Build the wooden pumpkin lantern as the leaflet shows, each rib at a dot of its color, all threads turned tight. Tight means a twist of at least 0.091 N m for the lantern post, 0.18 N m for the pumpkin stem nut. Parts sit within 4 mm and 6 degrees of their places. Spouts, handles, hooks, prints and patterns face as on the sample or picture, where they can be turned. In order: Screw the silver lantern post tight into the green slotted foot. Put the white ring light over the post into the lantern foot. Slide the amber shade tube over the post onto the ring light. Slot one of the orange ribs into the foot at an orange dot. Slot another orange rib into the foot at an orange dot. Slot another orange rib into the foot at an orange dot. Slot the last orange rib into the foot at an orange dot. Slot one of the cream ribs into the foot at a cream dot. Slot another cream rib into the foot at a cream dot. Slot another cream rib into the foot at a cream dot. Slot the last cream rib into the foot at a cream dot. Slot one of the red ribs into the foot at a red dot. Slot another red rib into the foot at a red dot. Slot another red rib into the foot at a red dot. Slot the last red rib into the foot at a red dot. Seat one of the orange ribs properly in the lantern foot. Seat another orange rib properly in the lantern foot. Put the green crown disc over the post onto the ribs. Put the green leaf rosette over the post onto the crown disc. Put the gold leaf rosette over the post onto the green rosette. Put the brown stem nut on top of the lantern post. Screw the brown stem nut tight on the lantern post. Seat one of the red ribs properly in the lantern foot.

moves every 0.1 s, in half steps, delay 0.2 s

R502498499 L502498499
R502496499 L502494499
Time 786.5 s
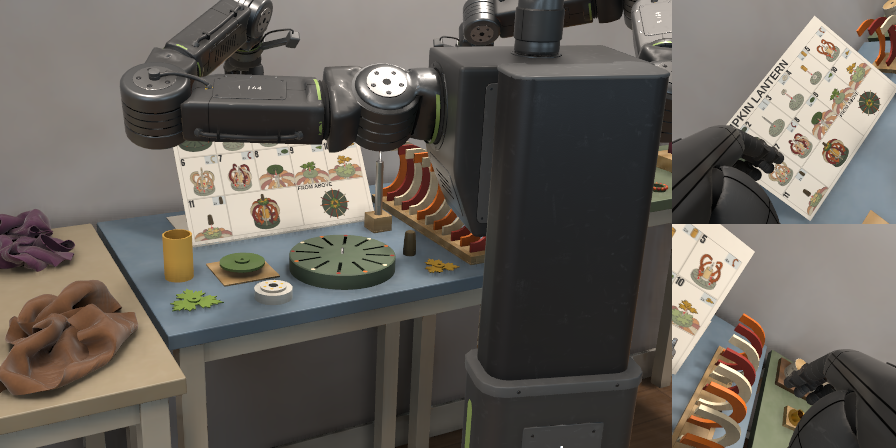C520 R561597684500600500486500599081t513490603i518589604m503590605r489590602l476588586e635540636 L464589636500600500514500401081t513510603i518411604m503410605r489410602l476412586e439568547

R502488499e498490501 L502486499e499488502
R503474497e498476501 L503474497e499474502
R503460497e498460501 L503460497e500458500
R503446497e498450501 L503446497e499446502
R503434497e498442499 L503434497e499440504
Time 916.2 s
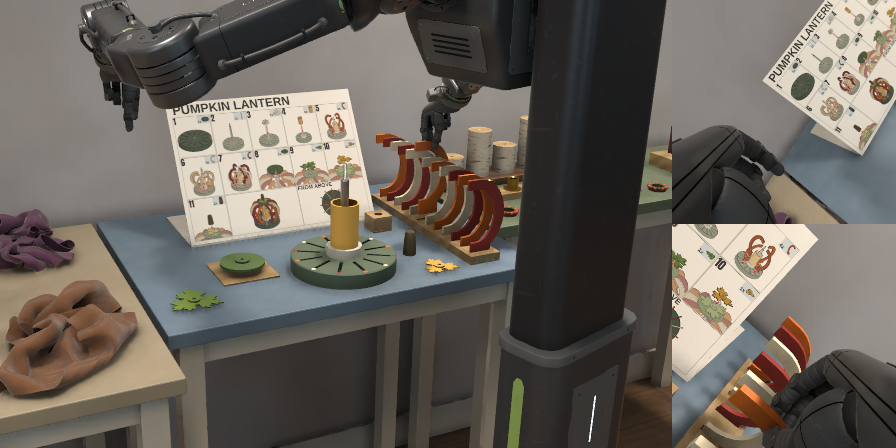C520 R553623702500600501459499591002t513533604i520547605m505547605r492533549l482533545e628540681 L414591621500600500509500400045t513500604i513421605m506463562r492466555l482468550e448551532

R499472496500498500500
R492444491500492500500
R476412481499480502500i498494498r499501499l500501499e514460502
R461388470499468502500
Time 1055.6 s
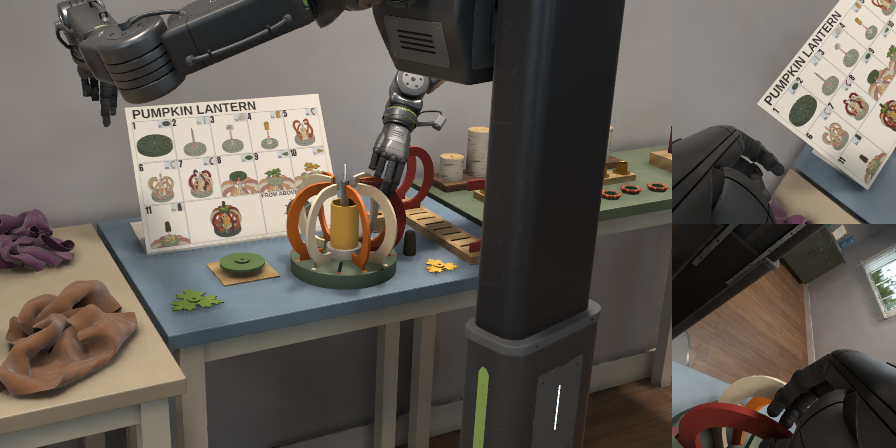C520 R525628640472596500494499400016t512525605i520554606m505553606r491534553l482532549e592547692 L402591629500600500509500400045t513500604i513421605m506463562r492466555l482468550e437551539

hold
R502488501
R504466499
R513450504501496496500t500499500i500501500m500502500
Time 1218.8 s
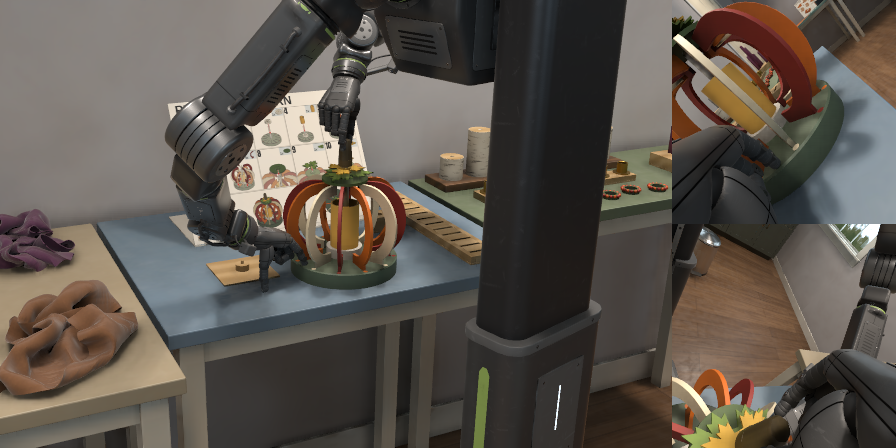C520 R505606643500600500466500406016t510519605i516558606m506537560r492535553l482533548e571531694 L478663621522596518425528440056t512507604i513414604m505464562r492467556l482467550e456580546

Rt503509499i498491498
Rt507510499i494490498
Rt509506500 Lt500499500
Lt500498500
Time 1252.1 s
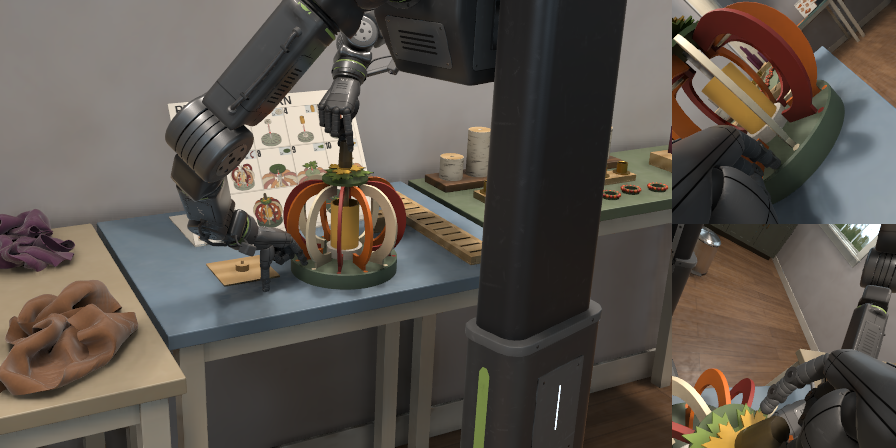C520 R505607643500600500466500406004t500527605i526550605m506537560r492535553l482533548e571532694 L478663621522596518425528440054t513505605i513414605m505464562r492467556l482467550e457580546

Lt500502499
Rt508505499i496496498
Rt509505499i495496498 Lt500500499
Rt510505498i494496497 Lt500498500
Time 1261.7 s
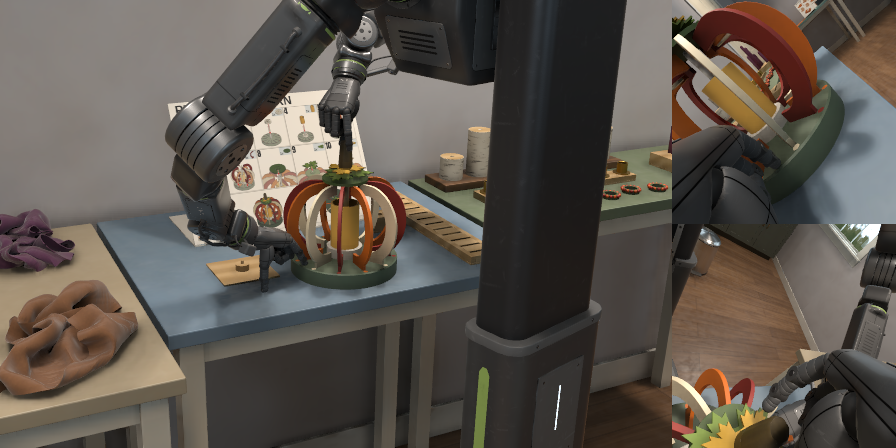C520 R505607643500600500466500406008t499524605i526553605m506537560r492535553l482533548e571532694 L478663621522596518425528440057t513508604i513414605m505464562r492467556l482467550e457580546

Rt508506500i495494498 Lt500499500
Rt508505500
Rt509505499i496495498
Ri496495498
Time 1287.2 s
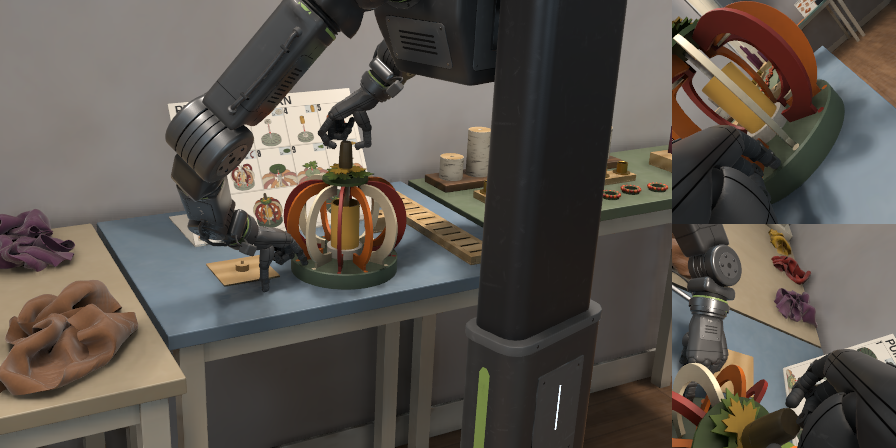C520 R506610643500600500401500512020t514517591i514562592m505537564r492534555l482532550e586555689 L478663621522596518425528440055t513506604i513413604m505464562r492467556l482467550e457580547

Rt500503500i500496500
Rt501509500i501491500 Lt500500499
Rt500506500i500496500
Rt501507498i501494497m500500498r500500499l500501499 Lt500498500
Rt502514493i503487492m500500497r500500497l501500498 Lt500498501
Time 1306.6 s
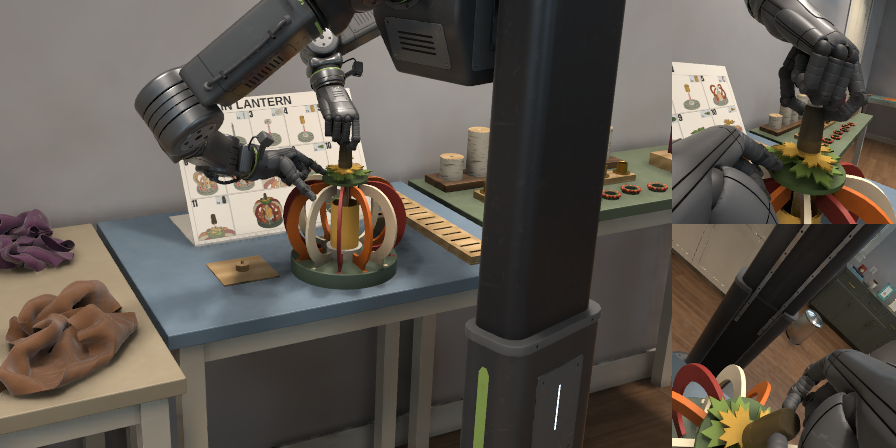C520 R505610643500600500539500408009t514525591i515554591m505538553r491536547l482535543e556537688 L492623632580560498481522404054t513507604i513417606m505464562r492467556l482467550e447570545

Li500495499
hold
hold
Li501496499
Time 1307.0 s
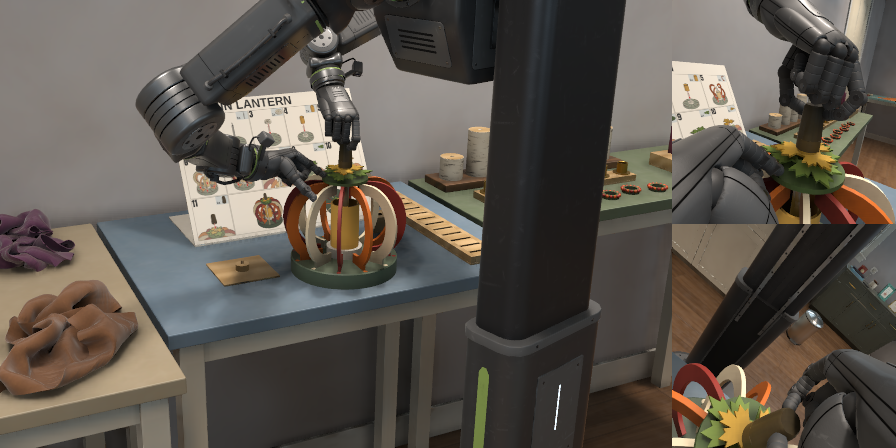C520 R505610643500600500539500408009t514525591i515554591m505538553r491536547l482535543e556537688 L492623632580560498481521404053t513507604i512419606m505464562r492467556l482467550e447570545

L502498501i501496499
Li501495498
hold
Li500498499
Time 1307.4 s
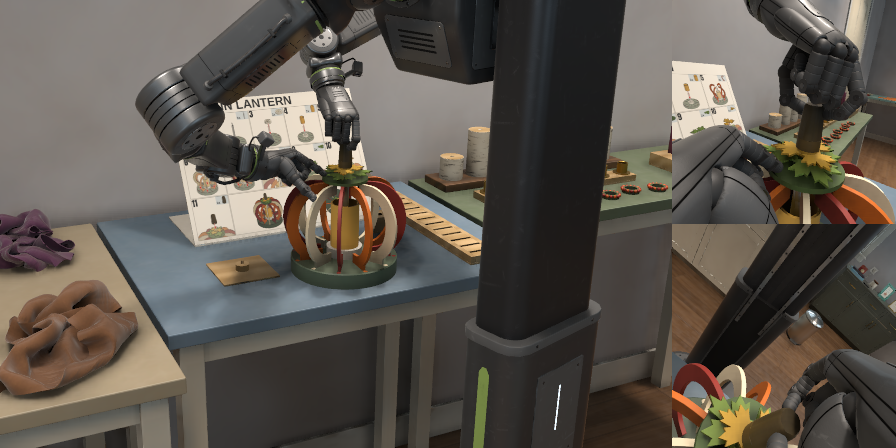C520 R505610643500600500539500408009t514525591i515554591m505538553r491536547l482535543e556537688 L492623632580560498481521404055t513507604i513416605m505464562r492467556l482467550e447570545

Li500499499
hold
Rt503523486
L503494497
L502486494498500501500
L505480491498498501500
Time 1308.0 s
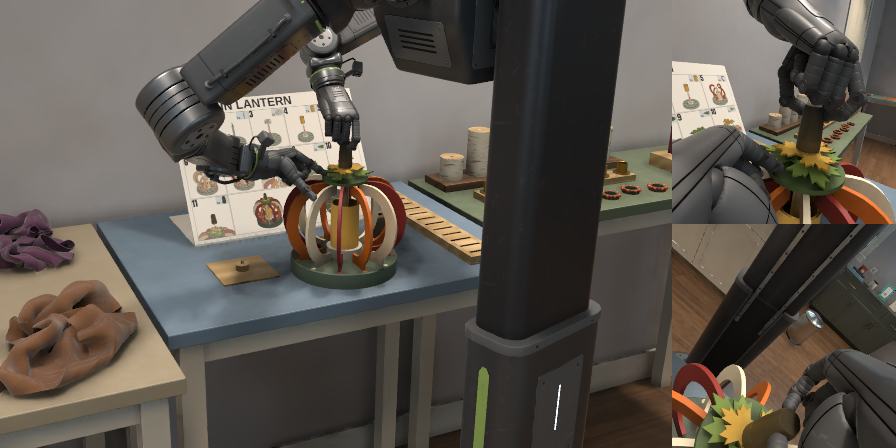C520 R505610643500600500539500408009t514525591i515554591m505538553r491536547l482535543e556537688 L493623632580560498481521404054t513507604i513418606m505464562r492467556l482467550e447570545

L510478488498494499500
L516482488500490500500
L518486489500490500500
L519490491500490500500
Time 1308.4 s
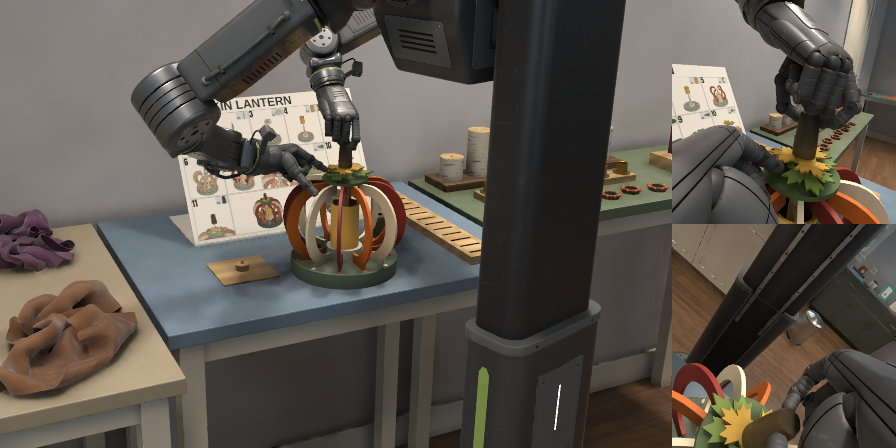C520 R505610643500600500539500408009t514525591i515554591m505538553r491536547l482535543e556537688 L493620631580561499483520404054t513507604i513418606m505464562r492467556l482467550e446568544

L518494495500490500500
L516498496500490500500
L514502496
L509506496500494500500
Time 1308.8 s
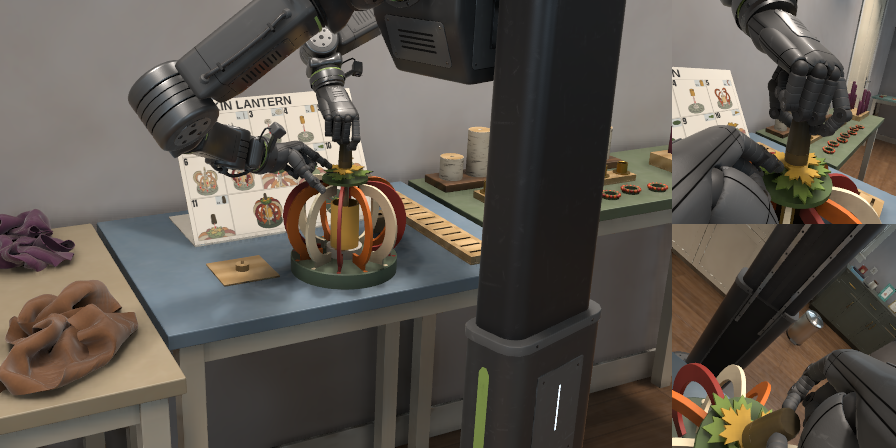C520 R505610643500600500539500408009t514525591i515554591m505538553r491536547l482535543e556537688 L496618630579561503488520403054t513507604i513418606m505464562r492467556l482467550e446567540

L505510497
L502510499
hold
L502504499
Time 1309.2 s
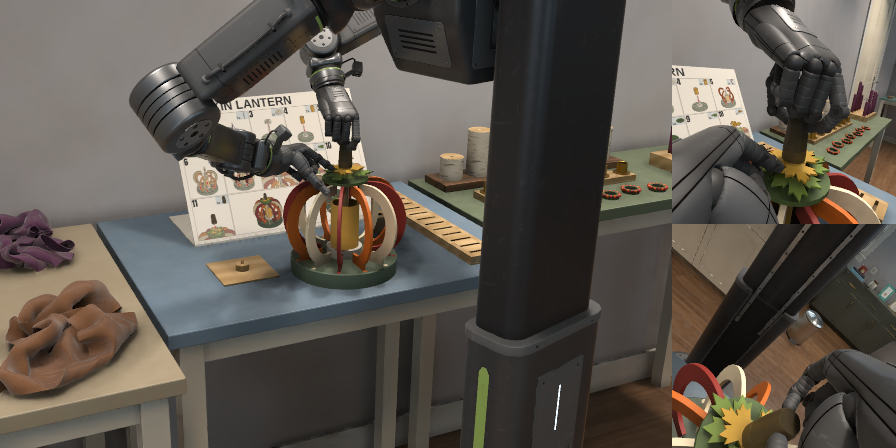C520 R505610643500600500539500408009t514525591i515554591m505538553r491536547l482535543e556537688 L497619629579561506491520402054t513507604i513418606m505464562r492467556l482467550e447568539

Li499496499
hold
Li499496499
Li500499499
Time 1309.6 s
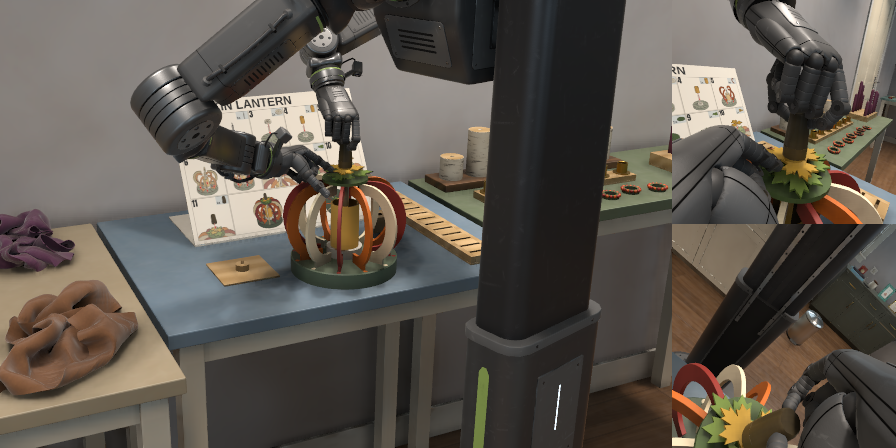C520 R505610643500600500539500408009t514525591i515554591m505538553r491536547l482535543e556537688 L497620629579561506492520402055t513507604i513416605m505464562r492467556l482467550e447568539

Li500501500
hold
L502500499500498500500
L506500495502490499500e499498489
L510500493502484499500
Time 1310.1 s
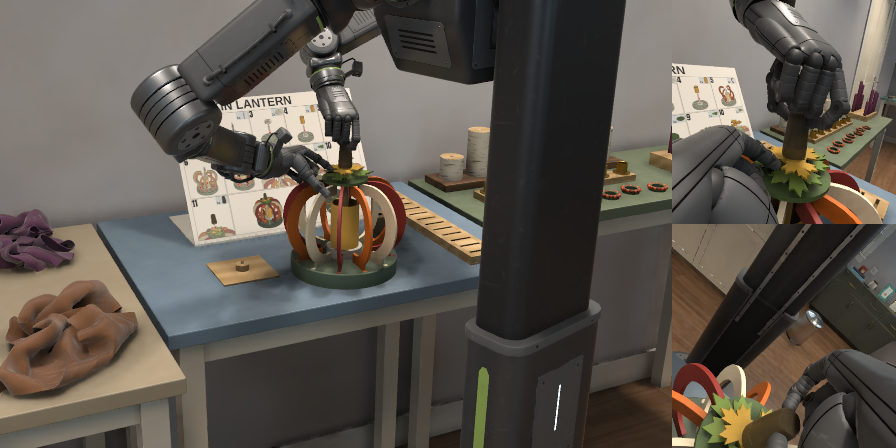C520 R505610643500600500539500408009t514525591i515554591m505538553r491536547l482535543e556537688 L497620629579561506491520402055t513507604i512414605m505464562r492467556l482467550e447568539

L514500489502478501500
L516498488500476500500
L516498488500474500500
L518500489500474500500i501501501
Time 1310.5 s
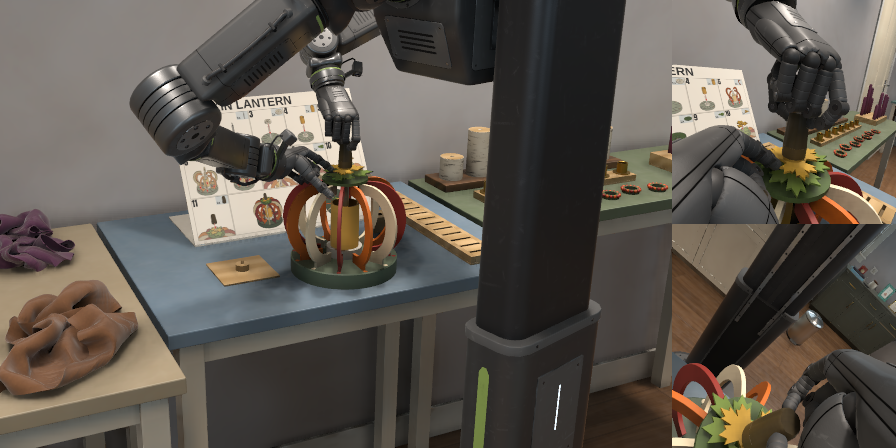C520 R505610643500600500539500408009t514525591i515554591m505538553r491536547l482535543e556537688 L498620629579560511498521402056t513507604i512414604m505464562r492467556l482467550e447568537

L518500489502474501500i501502501
L520500489502474501500i502504501
L520500489500474500500i501504501
L519500491500474500500i501503501
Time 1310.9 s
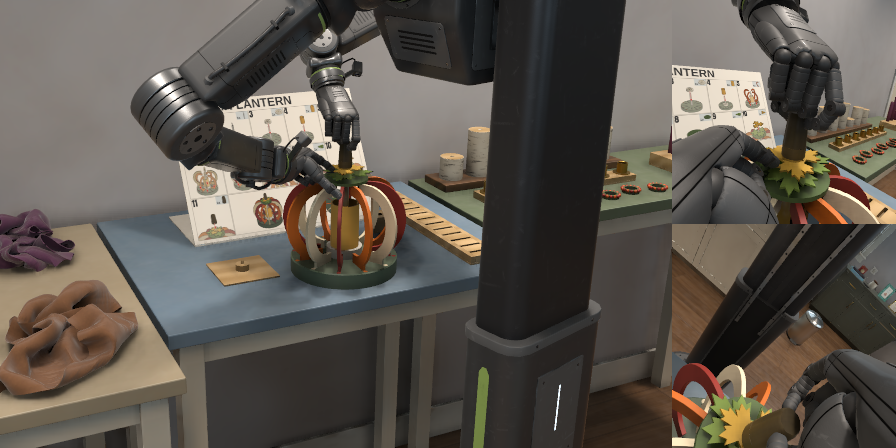C520 R505610643500600500539500408009t514525591i515554591m505538553r491536547l482535543e556537688 L500620627576560523512521403057t513507604i512412604m505464562r492467556l482467550e449568532

L521500493500474500500i500503501
L521500493500474500500
L519500493500476500500i500504501
L514498496500482500500
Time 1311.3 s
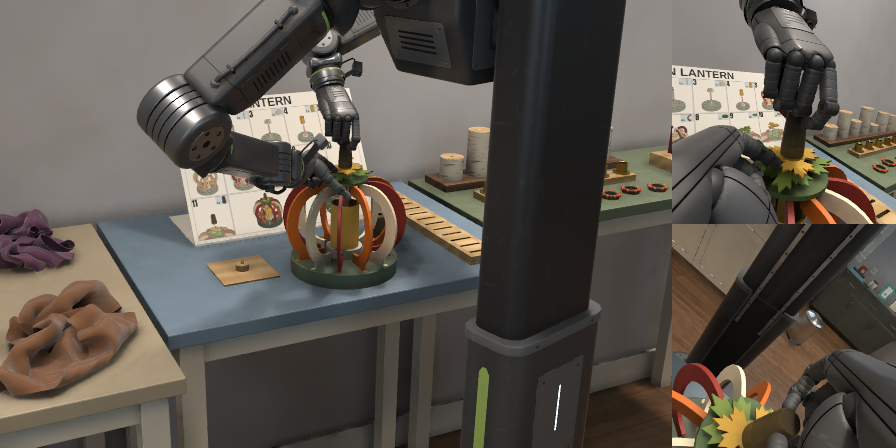C520 R505610643500600500539500408009t514525591i515554591m505538553r491536547l482535543e556537688 L503620626572560533525522406056t513507604i513413605m505464562r492467556l482467550e452569527

Li500503500
hold
Rt504524485 Li500503500
Li500503501
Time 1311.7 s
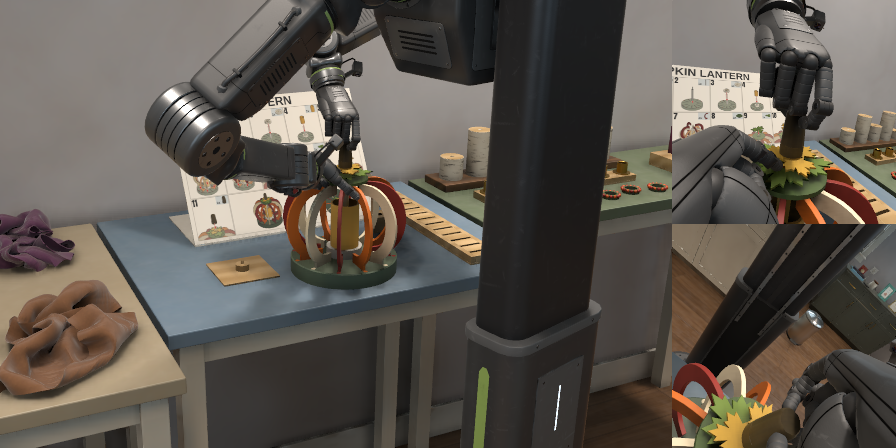C520 R505610643500600500539500408009t514525591i515554591m505538553r491536547l482535543e556537688 L505620626568560541536521409054t513507604i513417605m505464562r492467556l482467550e455571525

Li500504501
R502502499 Li500505501
Li500506501
Li500506501
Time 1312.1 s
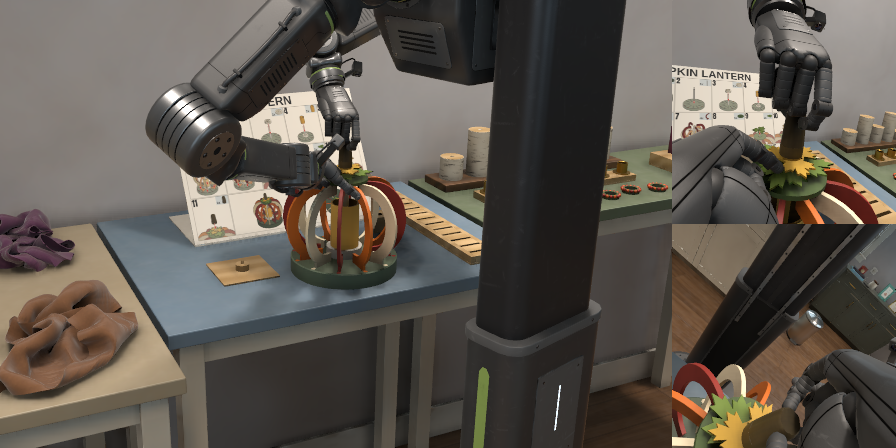C520 R505610643500600500539500408009t514525591i516554591m505538553r491536547l482535543e556537688 L505620626568560541536522409053t513507604i513419606m505464562r492467556l482467550e455571524

L507502498500496500500i500507501
L516504496500490500500i500507501
L522504496500482500500
L524502497499476502500i501504501
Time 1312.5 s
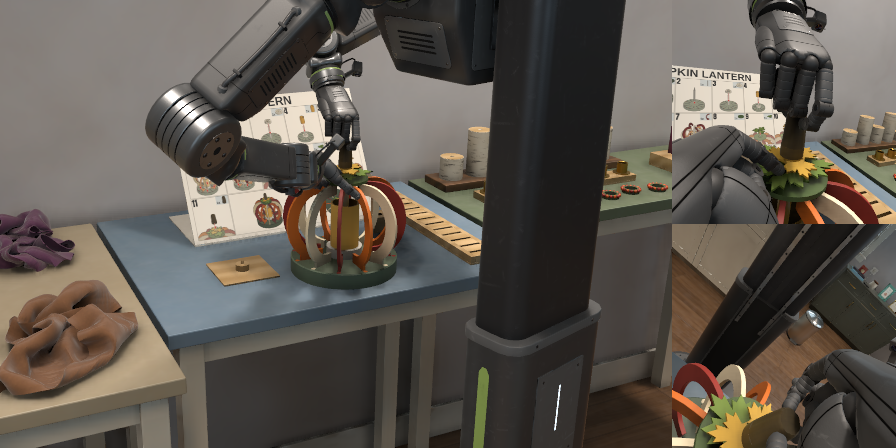C520 R505610643500600500539500408009t514525591i515554591m505538553r491536547l482535543e556537688 L505620626568560542537522409052t513507604i513421606m505464562r492467556l482467550e455571524

L521500498499476502500i500495500
L521500498500476500500i500494499
L518500501500482500500i501494498
Li501494498
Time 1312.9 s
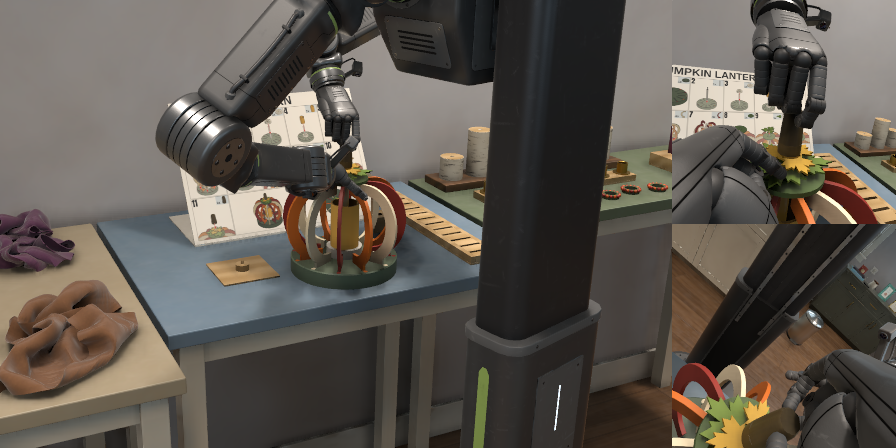C520 R505610643500600500539500408009t514525591i516554591m505538553r491536547l482535543e556537688 L508621626563561549546522414050t513507604i513425607m505464562r492467556l482467550e459574522

hold
Li501497500
L502498501i502498500
L502498501500500500500i502500500
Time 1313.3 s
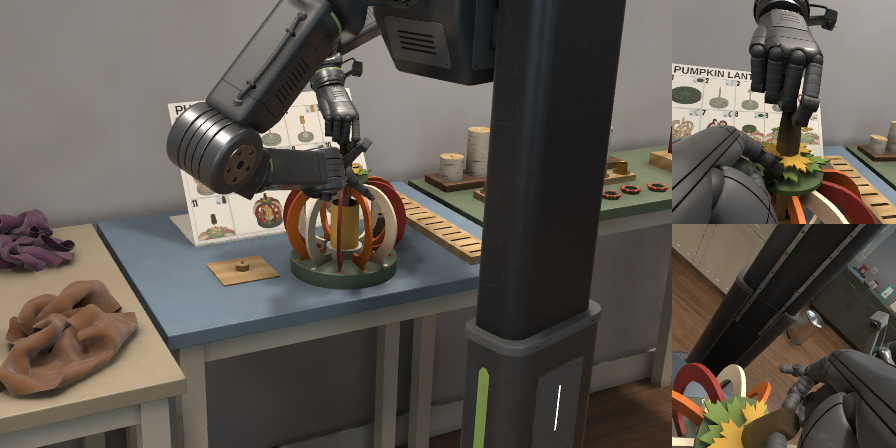C520 R505610643500600500539500408009t514525591i516554591m505538553r491536547l482535543e556537688 L510621626559561554553522418052t513507604i512421605m505464562r492467556l482467550e462576522

Li502500500
Li502501501
Li502502501
L502498501i503502501
L498498501500500500500i503503501
L498496501
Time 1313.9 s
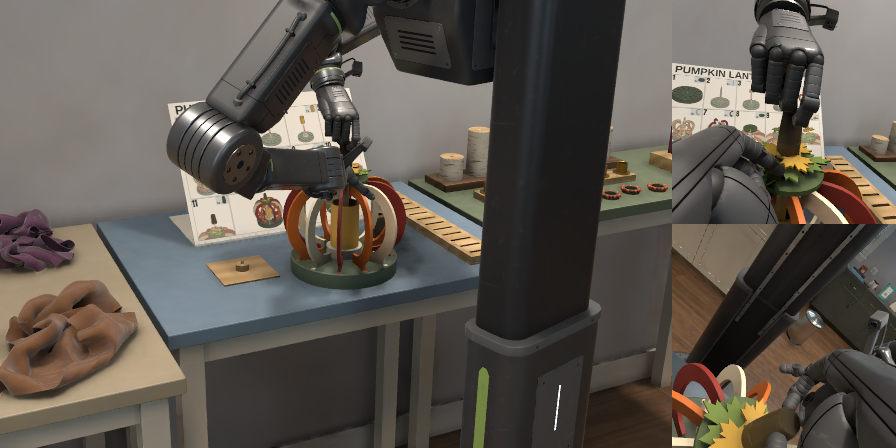C520 R505610643500600500539500408009t514525591i516554591m505538553r491536547l482535543e556537688 L509621626559561554553521418052t513507604i512422606m505464562r492467556l482467550e462576522

L498494501501500498500
L499494504
L501496504i501499500
L503496505i501498500
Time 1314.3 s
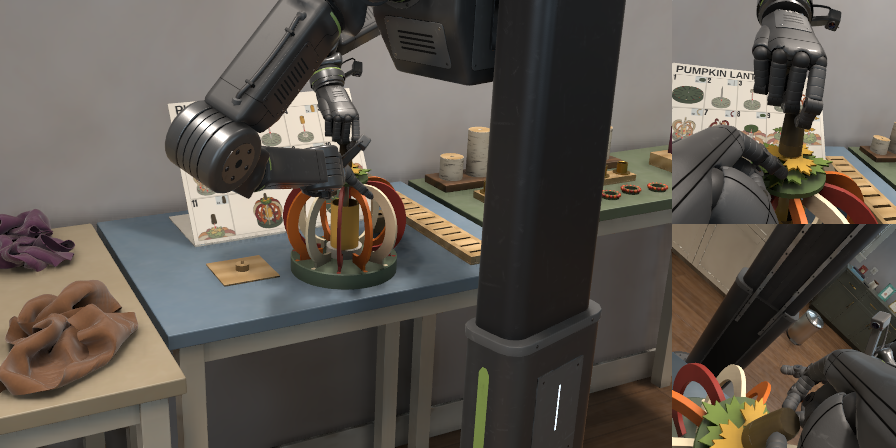C520 R505610643500600500539500408009t514525591i516554591m505538553r491536547l482535543e556537688 L509620626559560554553521418050t513507604i514426607m505464562r492467556l482467550e461576522

Li501496499
L503498503i501495499
Li501494499
hold
Li501493500
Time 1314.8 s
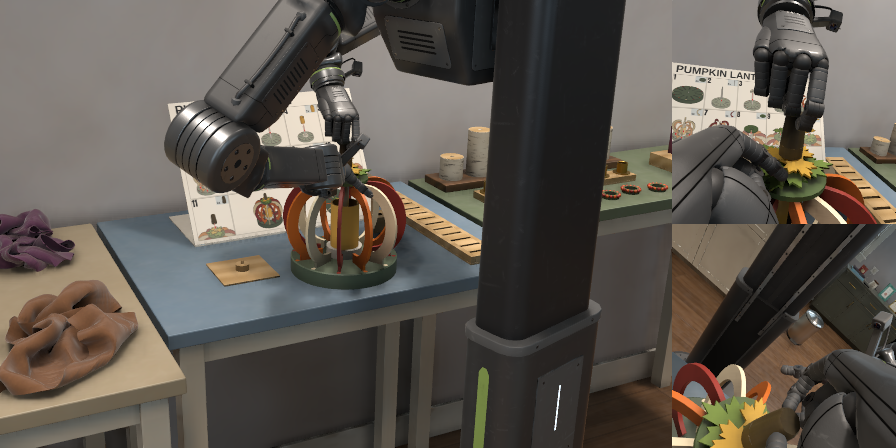C520 R505610643500600500539500408009t515525591i516554591m505538553r491536547l482535543e556537688 L509620627559560554554521418049t513507604i513428607m505464562r492467556l482467550e461576522

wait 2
L504498501i502493499
L508500494
L513500485i502492498
L508498479i502492498
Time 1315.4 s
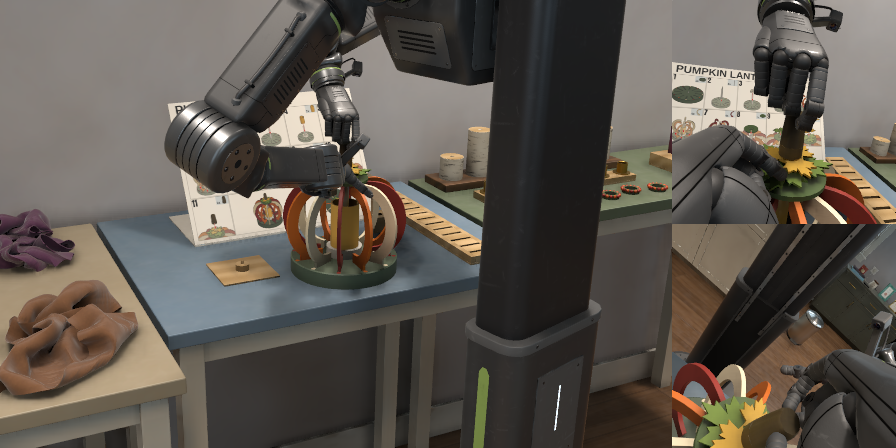C520 R505610643500600500539500408009t515525591i516554591m505538553r491536547l482535543e556537688 L509620627559560554554521418050t513507604i513426607m505464562r492467556l482467550e461576522

L500496477499504502500i503494499
L490498483499506502500i501496500
L484498489499508502500i499497500
L483498495500510500500i498498500
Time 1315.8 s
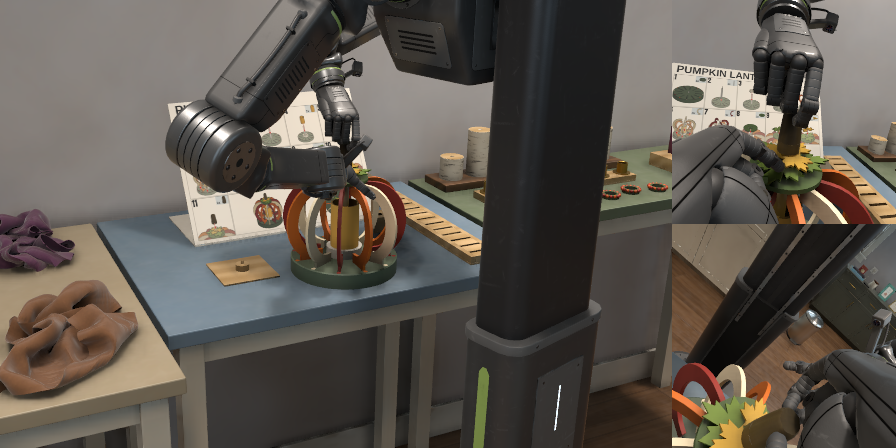C520 R505610643500600500539500408009t515525591i515554591m505538553r491536547l482535543e556537688 L509620624559560553553521418054t513507604i515418605m505464562r492467556l482467550e462575520

L484500497500512500500
L484502499500512500500i499499500
L485504500500512500500
L485504502500512500500
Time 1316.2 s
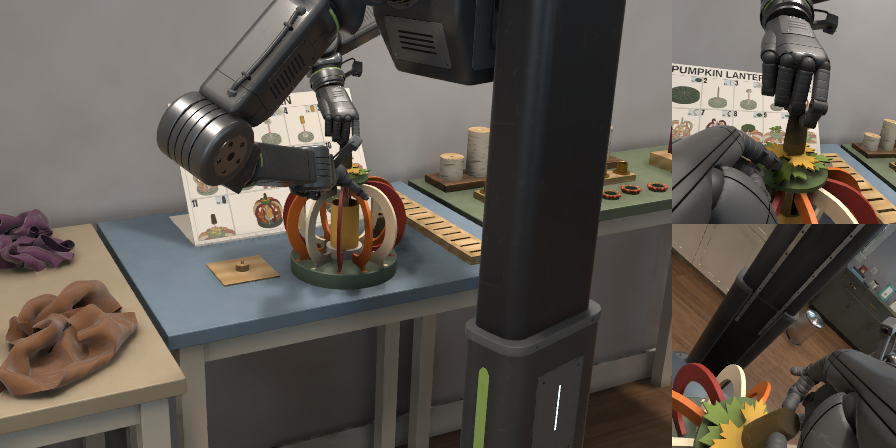C520 R505610643500600500539500408009t515525591i515554591m505538553r491536547l482535543e556537688 L507620623562560550548521415055t513507604i513415605m505464562r492467556l482467550e459573519

L487504502500512500500
hold
hold
hold
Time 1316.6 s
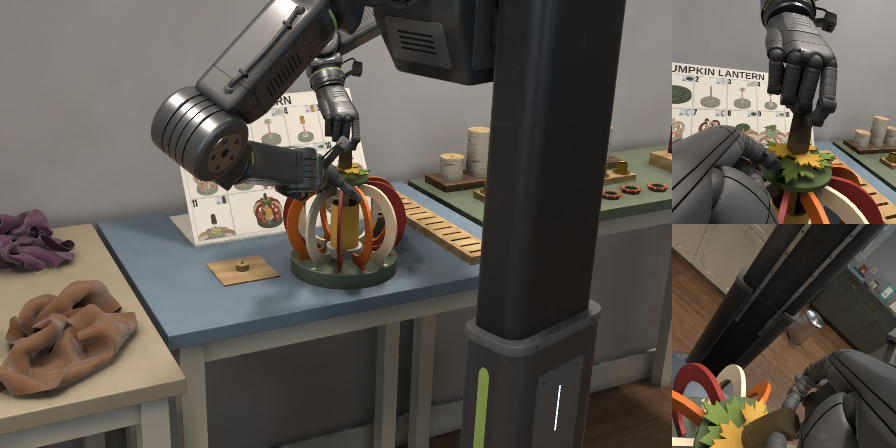C520 R505610643500600500539500408009t515525591i515554591m505538553r491536547l482535543e556537688 L504620623565560546543521412055t513507604i513415605m505464562r492467556l482467550e457571520

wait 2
L501506498
L499512498
L496512499500502500500
L494508500500506500500
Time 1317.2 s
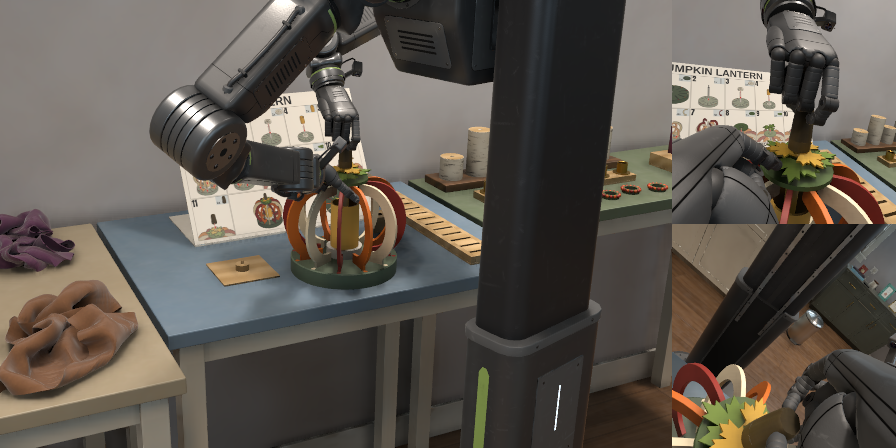C520 R505610643500600500539500408009t515525591i515554591m505538553r491536547l482535543e556537688 L504621623566560545542521411055t513507604i513415605m505464562r492467556l482467550e457571520

L493504504500508500500
L492504506500508500500i498500500
L490502505500508500500
L492502506498508499500i497499499
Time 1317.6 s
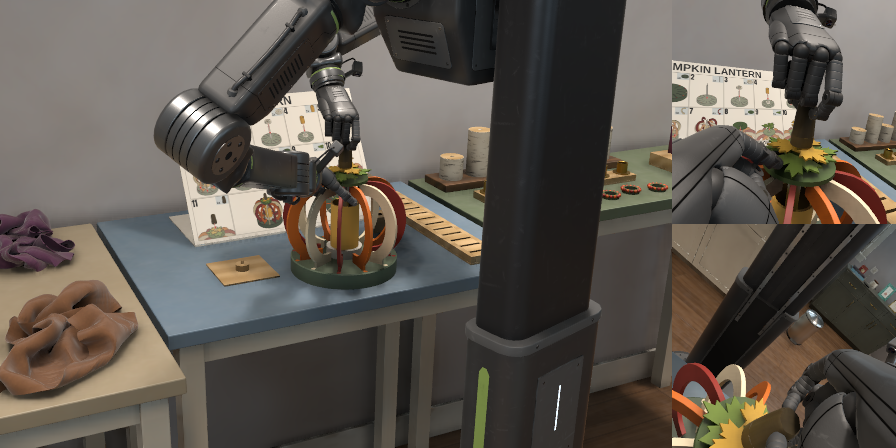C520 R505610643500600500539500408009t515525591i515554591m505538553r491536547l482535543e556537688 L503622623567560544540521411055t513507604i515415605m505464562r492467556l482467550e458572520

hold
L497502503i497499499
Li496498499
Li496497498
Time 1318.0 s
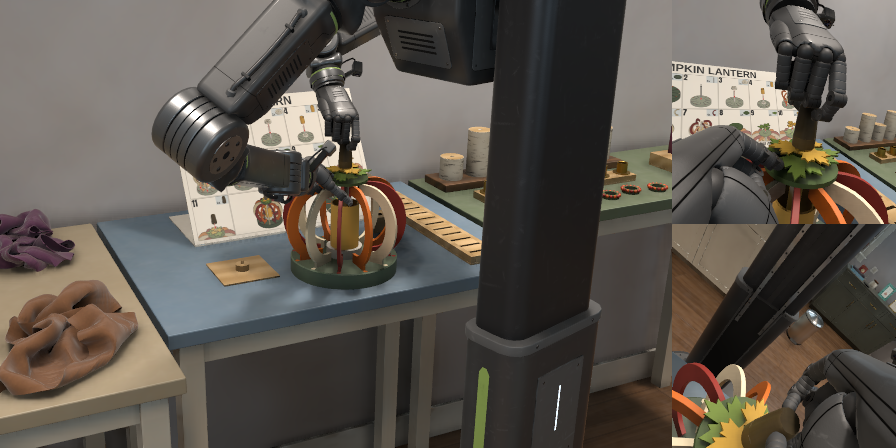C520 R505610643500600500539500408009t515525591i515554591m505538553r491536547l482535543e556537688 L502622624569560541536521409054t513507604i514416606m505464562r492467556l482467550e457572521

Li495496498
L500504500
hold
hold
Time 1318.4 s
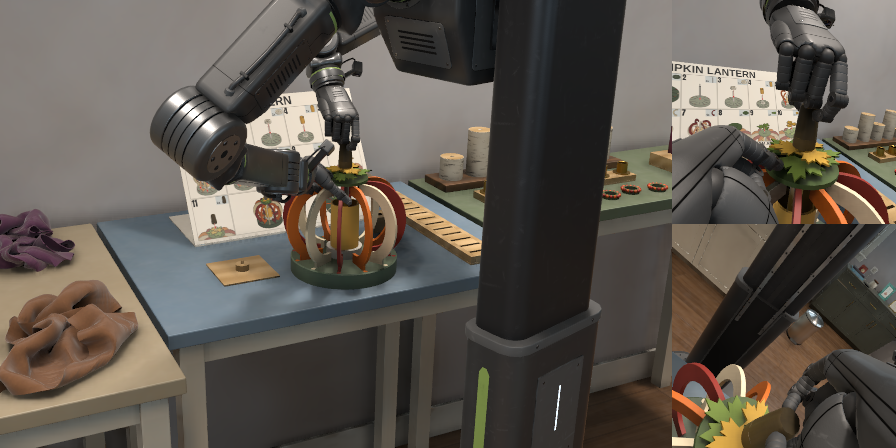C520 R505610643500600500539500408009t515525591i515554591m505538553r491536547l482535543e556537688 L501622624569560541535521409055t513507604i514416606m505464562r492467556l482467550e457571521

hold
L507498498500498500500i500497499
L510498495500496500500
L513500491500494500500i501497499
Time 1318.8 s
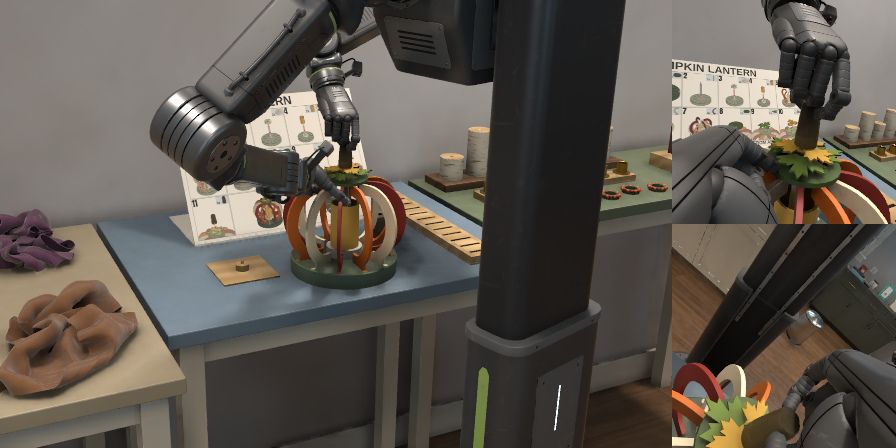C520 R505610643500600500539500408009t515525591i515554591m505538553r491536547l482535543e556537688 L501623624569560540536521409055t513507604i509415605m505464562r492467556l482467550e457572521

L512502493i502498499
L507504496i503499500
L502506501500502500500i503499500
L496506505500504500500
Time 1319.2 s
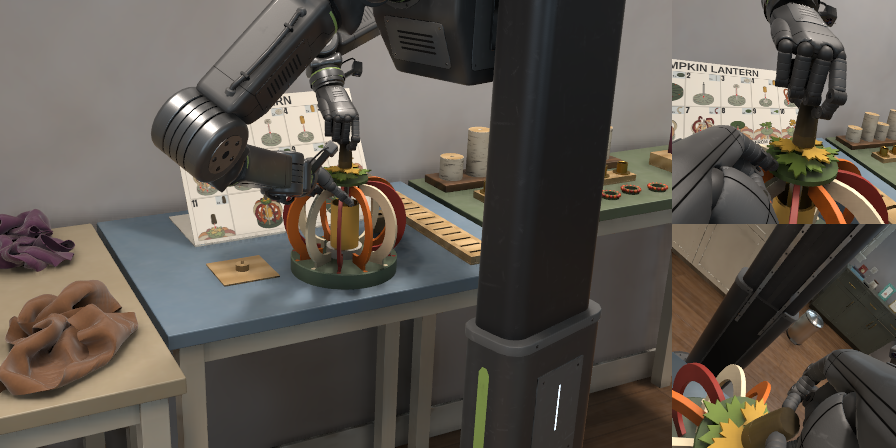C520 R505610643500600500539500408009t515525591i515554591m505538553r491536547l482535543e556537688 L502623623568560542538521410056t513507604i510414604m505464562r492467556l482467550e458572520

L496504507500506500500i503498499
Li502498499
L499500504i502497499
hold
